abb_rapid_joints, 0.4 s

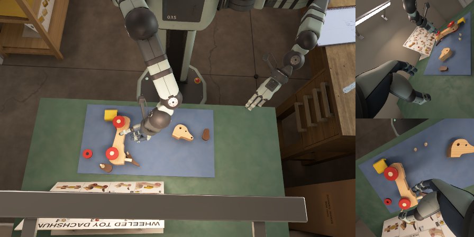R joints 121 -16 19 73 50 -40 -115, 555 -185 151, 21 -88 -42, -9 41 -91, 62, tips 13 2 105, 20 77 106, 6 76 105, -8 34 55. L joints 110 100 72 129 37 -8 -96, 420 284 187, 26 -23 -94, -72 60 -35, 62, tips 13 -2 105, 20 -77 105, 5 -76 105, -8 -34 55. Torso joints 791. Base. Camera 795 -55 1065, -32 6 -95, -1 100 6
T_ROB_R: MoveAbsJ [120.8,-15.6,19.1,73.0,50.1,-39.6,-115.4], vmax, fine, tool0;
T_ROB_R: g_MoveTo 62.2;
T_ROB_R: Set_thumb [12.9,1.8,104.6];
T_ROB_R: Set_index [20.1,77.0,105.6];
T_ROB_R: Set_middle [5.5,76.2,105.2];
T_ROB_R: Set_ring [-8.5,34.1,55.2];
T_ROB_L: MoveAbsJ [109.7,99.5,72.3,129.3,36.7,-7.6,-96.0], vmax, fine, tool0;
T_ROB_L: g_MoveTo 61.9;
T_ROB_L: Set_thumb [12.6,-1.8,104.5];
T_ROB_L: Set_index [20.2,-76.5,105.4];
T_ROB_L: Set_middle [5.3,-76.2,105.1];
T_ROB_L: Set_ring [-8.4,-34.0,55.2];
Set_torso [790.5];
Set_base [0.0,0.0,0.0];

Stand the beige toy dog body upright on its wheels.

T_ROB_R: MoveAbsJ [114.3,-16.1,17.6,71.0,48.3,-35.8,-112.8], vmax, fine, tool0;
T_ROB_R: g_MoveTo 51.0;
T_ROB_R: Set_thumb [13.1,8.3,104.6];
T_ROB_R: Set_index [20.1,71.4,105.6];
T_ROB_R: Set_middle [5.5,71.2,105.2];
T_ROB_R: Set_ring [-8.5,34.2,54.9];
T_ROB_L: g_MoveTo 62.2;
T_ROB_L: Set_thumb [12.6,-2.2,104.5];
T_ROB_L: Set_index [20.2,-76.7,105.3];
T_ROB_L: Set_middle [5.3,-76.4,105.1];
T_ROB_L: Set_ring [-8.3,-34.1,54.6];
Set_base [0.0,-0.2,0.0];
